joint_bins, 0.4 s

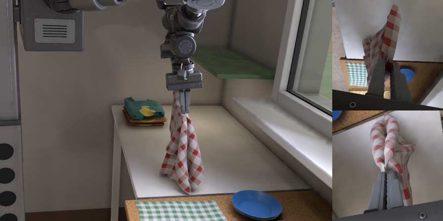R joints 103 41 -125 125 -66 -14 95, 438 -309 988, 12 -8 -99, -96 25 -13, 2. L joints 99 -8 -106 87 -54 5 81, 480 -142 1053, 4 -33 -94, 96 -26 13, 10. Torso joints 847. Base. Camera -91 -1375 1386, 38 87 -32, 93 -37 8

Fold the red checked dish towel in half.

114 106 125 113 133 121 138 1 121 138 123 134 132 122 121 12 128 128 128 128
